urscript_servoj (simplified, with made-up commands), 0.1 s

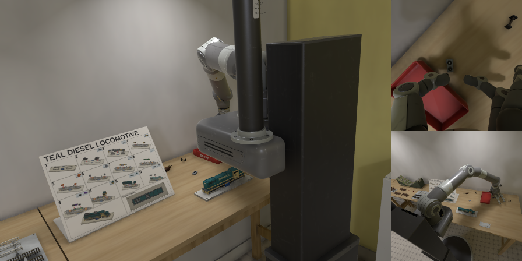R joints 14 79 -30 57 26 50 71, 720 -366 47, 13 -13 -98, -65 -76 1, 28, tips 0 -27 157, 30 124 157, 0 25 160, -30 125 157. Torso joints 962. Base. Camera -531 580 596, 82 -50 -29, -54 -84 -9
servoj([0.2402, 1.3735, -0.5270, 0.9864, 0.4480, 0.8662, 1.2458])
rq_move(208)
set_thumb([0.000, -0.027, 0.157])
set_index([0.030, 0.124, 0.157])
set_middle([0.000, 0.025, 0.160])
set_ring([-0.030, 0.125, 0.157])
set_torso([0.962])
set_base([0.000, 0.000, 0.0000])

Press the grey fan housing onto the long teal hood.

servoj([0.2764, 1.4315, -0.5136, 0.8819, 0.4426, 0.8752, 1.2191])
set_ring([-0.030, 0.124, 0.157])
set_base([0.000, 0.000, 0.0003])
